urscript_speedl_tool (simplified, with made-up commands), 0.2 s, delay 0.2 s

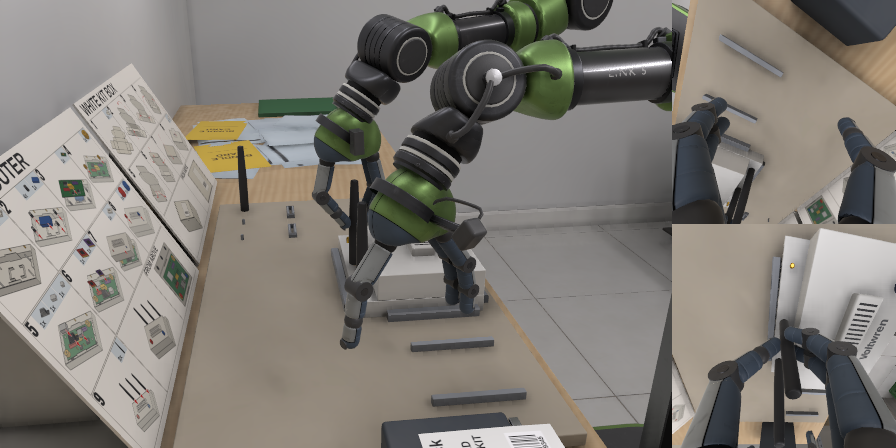R 18 322 815, 5 100 0, 95 -5 31, 4, tips 0 -11 145, 12 9 146, -12 11 146. L 70 327 557, 0 100 0, -86 0 -52, 122, tips 0 70 145, 12 -69 146, -12 -69 146. Base. Camera 435, -1 38 93, 100 1 0

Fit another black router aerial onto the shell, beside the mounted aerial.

right: speedl(in_tool([0.003, 0.006, 0.001, -0.06, -0.15, 2.08]), a=5)
right: rq_move(255)
right: set_thumb([0.000, 0.000, 0.000])
right: set_index([0.000, 0.000, 0.000])
right: set_middle([0.000, 0.000, 0.000])
left: speedl(in_tool([0.000, 0.000, 0.000, 0.00, 0.00, 0.00]), a=5)
left: rq_move(8)
left: set_thumb([0.000, 0.000, 0.000])
left: set_index([0.000, 0.000, 0.000])
left: set_middle([0.000, 0.000, 0.000])
set_base([0.000, 0.000, 0.00])
